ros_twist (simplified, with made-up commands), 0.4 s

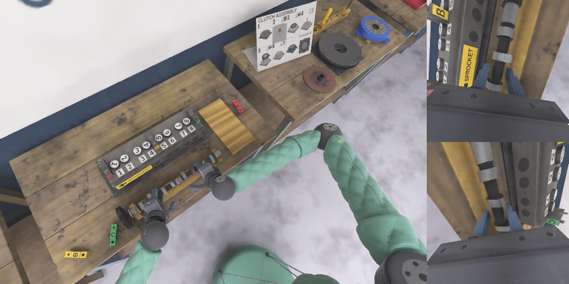R 697 -55 58, 71 1 -71, 71 0 71, 36. L 698 148 57, 67 -33 -67, -71 0 -70, 36. Base. Camera 481 118 983, 28 -30 -91, -59 -80 8

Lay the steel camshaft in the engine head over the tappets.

right_twist: {linear: {x: 0.000, y: 0.000, z: -0.001}, angular: {x: 0.00, y: 0.00, z: 0.00}}
right_gripper: {position: 0.000}
left_twist: {linear: {x: 0.000, y: 0.000, z: 0.001}, angular: {x: 0.00, y: 0.00, z: 0.00}}
left_gripper: {position: 0.004}
cmd_vel: {linear: {x: 0.000, y: 0.000}, angular: {z: 0.000}}
